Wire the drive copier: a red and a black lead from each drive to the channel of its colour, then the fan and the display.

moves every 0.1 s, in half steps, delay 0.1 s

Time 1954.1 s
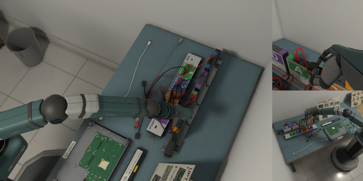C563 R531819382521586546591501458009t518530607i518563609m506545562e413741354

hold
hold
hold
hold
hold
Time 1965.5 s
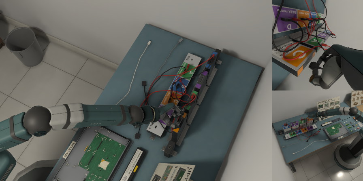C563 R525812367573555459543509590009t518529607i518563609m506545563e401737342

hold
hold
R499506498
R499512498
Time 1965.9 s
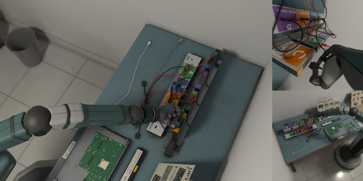C563 R525813367573555459543510590009t518529607i518563609m506545563e401737342

R499510498
R500504500
hold
hold
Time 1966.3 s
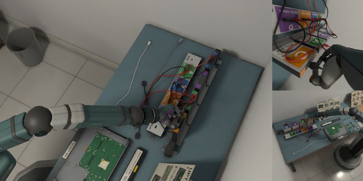C563 R525814367573555459543510590009t518529607i518563609m506545563e401738342

R500500500
R500502500
R499504498
hold
R498502497
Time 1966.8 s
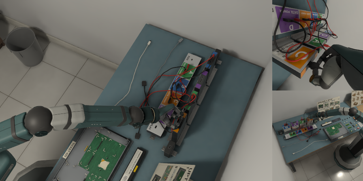C563 R525815366573555459543510590009t518530607i518563609m506545563e401738342

R499502496
R498500494500500500500
R499498496
hold
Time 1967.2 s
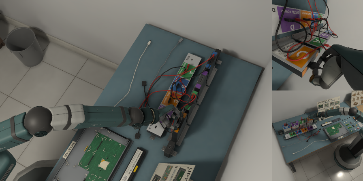C563 R525815365573555459543510590009t518529607i518563609m506545563e401737342

hold
R503502500
R504500502
R504500505
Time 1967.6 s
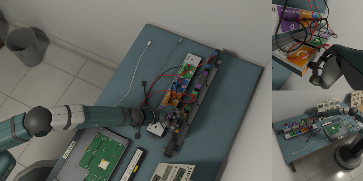C563 R525815366573555459543510590009t518530607i518563609m506545563e401738342

R504498505
R501500504
R501500504
hold
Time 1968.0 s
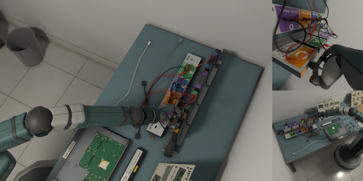C563 R525815366573555459543510590009t517530607i518563609m506545563e401738342

R500502503
hold
Rt501505498i501493497
Rt501506497i501492496
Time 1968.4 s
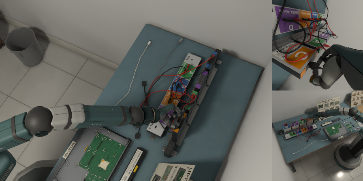C563 R525815367573555459543509590009t517530607i518563609m506545563e401738342

Rt501507497i501491496m500500499
Rt501509496i502489495
R500504500503502498500t501510495i502488494
R499506498506504495500
R499508498510504493500t502510495
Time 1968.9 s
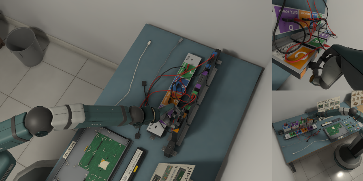C563 R525815367573555460544507590009t517530607i518563609m506545563e401738342

R499508498511504494500
hold
hold
R502506499500500500500
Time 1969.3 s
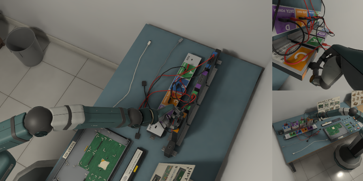C563 R525815367574555461546501589009t517530607i518563609m506545563e401738342

hold
hold
hold
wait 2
R500508500503502498500t503512494i503486493
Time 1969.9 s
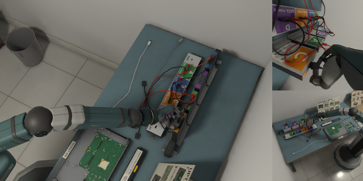C563 R525815366574555461546501589009t517530607i518563609m506545563e401738342

R499510498505502494500t503517492i504482490
R499512498507502492500
R499514498507502492500
hold
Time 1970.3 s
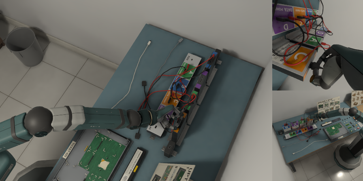C563 R525815366576552462548494588009t516530607i518563609m506545563e401738342

hold
hold
hold
hold
hold
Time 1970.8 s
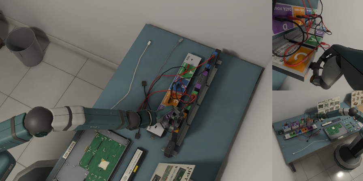C563 R525815366577552462548494588009t516530607i518563609m506545563e401738342

R502514499502500499500t505520489i505479487
R502518499t505526485i506474482
R500520500502500499500t505527484i506474481
R500522500503502498500t506527484
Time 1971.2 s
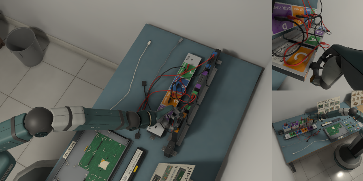C563 R525816366577551462548492587009t516530606i518563609m506545563e402739342

R502524499i506473481
R500526500502500499500
hold
Rt505526484
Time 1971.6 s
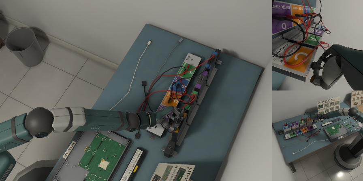C563 R525816366578550463548489587008t516531606i518563609m506545563e402739342

R500524500500500503500
hold
hold
hold
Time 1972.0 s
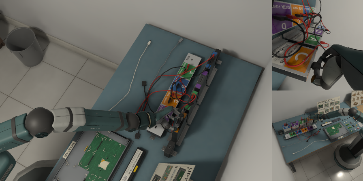C563 R525816366578551463549488587008t515531606i518563609m506545563e402739342

R498524501500500500500
R498526501
R498528501
R500528503498500501500
R500528503
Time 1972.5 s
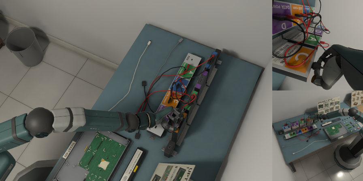C563 R525817366578550463549487586007t514532606i517563609m506545563e402740342

R500528503
hold
R498524501498500501500
hold
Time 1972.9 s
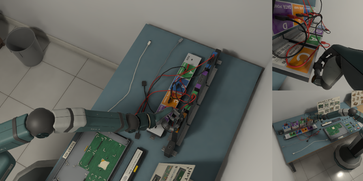C563 R525818366579550463549487586007t513532606i518563609m506545563e402741342

hold
R500524503497498502500
R500524503495498504500
R500526503494498505500
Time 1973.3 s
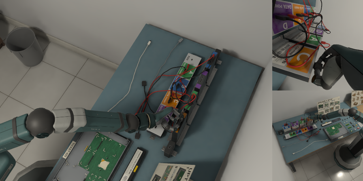C563 R525818366579549463548488587007t513532606i518563609m506545563e402741342

R500526503492498503500
hold
R500528503495498504500
R500530503
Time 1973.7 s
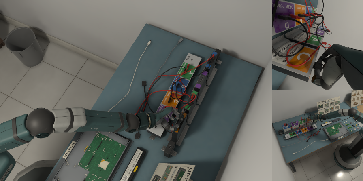C563 R525818366579549462548491587007t514532606i518563609m506545563e402741342

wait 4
R500530503
R500532503497498502500
R500532503495498504500
R500530503
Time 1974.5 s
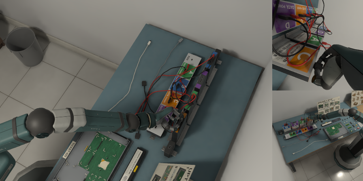C563 R525819366579549462547492588007t513532606i518563608m506545563e402741342

hold
R500524503
hold
hold
R498526501
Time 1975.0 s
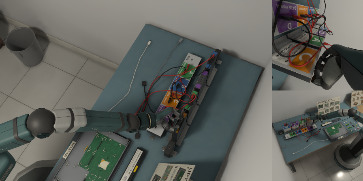C563 R525819366579549462547492588007t514532606i518563608m506545563e402742342

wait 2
R498520501
R498514501496498505500
R500508500494498505500
R500502500
hold
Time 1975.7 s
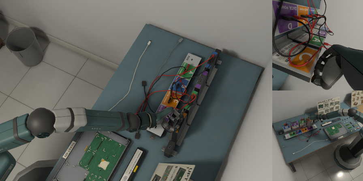C563 R525819366578549461547495588007t515531607i518562608m506545563e402741342

hold
R498502501498500501500t503520489i504479487
R500500500t501507497i501492497
Rt500499500i500501500
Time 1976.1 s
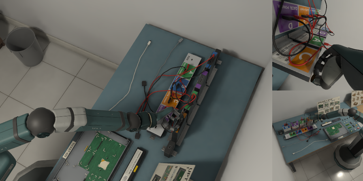C563 R525819366578550461547496588007t516531607i518562608m506545563e402740342

R500500500t500496501i500503500
R500496500t500496500i500503500
R501492502
R501490502
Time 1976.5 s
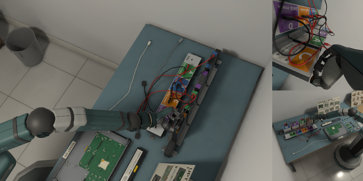C563 R525818366578550461546496588013t516528607i518566609m506545563e402740342

R500492500i499501499m500499503
R500496500t501500499m500499506
Ri500500499
Rt502505500i501495500m500499509
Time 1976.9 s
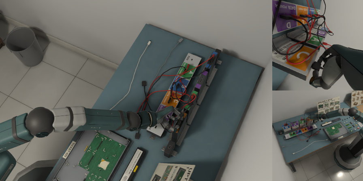C563 R525817366578550461546496588013t516527607i517567608m506544566e402739342

hold
Rt501504500i500495500
Rt500501498i500497498
Rt501508496i502491495m500500498
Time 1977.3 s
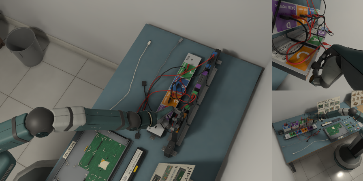C563 R525817366578550461546496588009t517529607i518564609m506543574e402739342

Rt502514493i503486492m500500497
Rt502517492i503484491m500500497
Rm500500497
Rm500500497
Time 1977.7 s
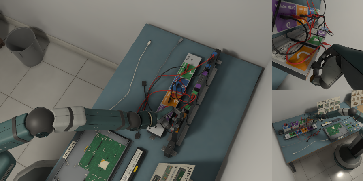C563 R525817366578550461547496588007t517530606i518563607m506543571e402739342

Rm500500497
R500502500t502516492m500500497
hold
Rm500500497
hold
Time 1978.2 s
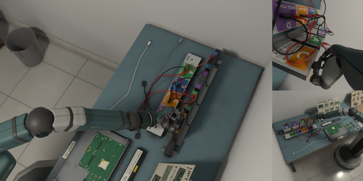C563 R525817366578550461547496588007t517531606i518563608m506543566e402739342

hold
R500504500t503523487i505478486m500501498
R500506500502500499500t504525485i506475484
R500510500t504526484i506475483
R500512500502500499500m500501499
